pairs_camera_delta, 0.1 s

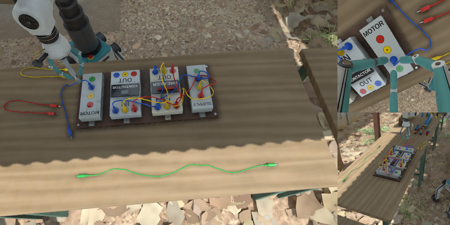R -347 -134 865, 3 44 90, -54 -74 39, 27, tips 0 -20 199, 17 10 199, -17 10 200. Base. Camera 876, -2 -44 -90

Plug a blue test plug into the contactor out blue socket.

position x=-28 y=+46 z=-33 rotation rx=+1.1 ry=+12.1 rz=+25.8 grip=-1 thumb thumb_x=+0 thumb_y=+1 thumb_z=+0 index index_x=+0 index_y=+0 index_z=+0 middle middle_x=+1 middle_y=-1 middle_z=+0 | base forward=+0 left=+0 turn_left=+0.0
